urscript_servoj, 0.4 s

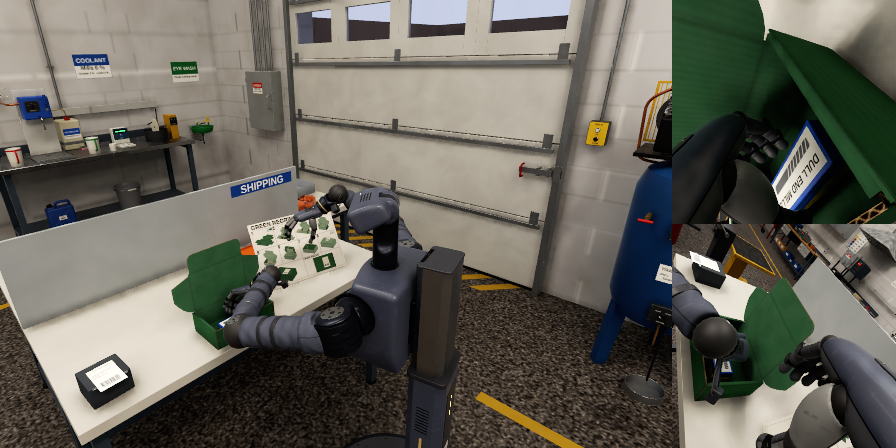R joints 80 60 -44 121 88 -75 20, 482 -178 1106, 20 17 -97, 74 62 26, 67, tips 15 6 124, 22 88 126, 4 87 126, -12 88 122, -27 90 109. L joints 72 10 -81 82 24 -94 43, 628 41 846, 12 53 -84, -97 23 0, 67, tips 15 -6 124, 21 -88 125, 4 -87 125, -13 -87 122, -27 -88 109. Torso joints 604. Base. Camera -371 929 1739, 49 -78 -38, -85 -52 -2
servoj([1.3968, 1.0508, -0.7670, 2.1060, 1.5277, -1.3164, 0.3502]) # right
rq_move(77) # right
set_thumb([0.015, 0.006, 0.124]) # right
set_index([0.022, 0.088, 0.126]) # right
set_middle([0.004, 0.087, 0.126]) # right
set_ring([-0.012, 0.088, 0.122]) # right
set_little([-0.027, 0.090, 0.109]) # right
servoj([1.2636, 0.1674, -1.4159, 1.4304, 0.4219, -1.6463, 0.7484]) # left
rq_move(78) # left
set_thumb([0.015, -0.006, 0.124]) # left
set_index([0.021, -0.088, 0.125]) # left
set_middle([0.004, -0.087, 0.125]) # left
set_ring([-0.013, -0.087, 0.122]) # left
set_little([-0.027, -0.088, 0.109]) # left
set_torso([0.604])
set_base([0.000, 0.000, 0.0000])

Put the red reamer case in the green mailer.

servoj([1.3988, 1.0486, -0.7677, 2.1062, 1.5266, -1.3182, 0.3522]) # right
rq_move(78) # right
set_thumb([0.015, 0.005, 0.124]) # right
servoj([1.3637, 0.2000, -1.3162, 1.5226, 0.5080, -1.7493, 0.6809]) # left
rq_move(80) # left
set_middle([0.004, -0.088, 0.125]) # left
set_ring([-0.013, -0.088, 0.122]) # left
set_little([-0.027, -0.090, 0.109]) # left
set_base([0.000, 0.000, -0.0003])
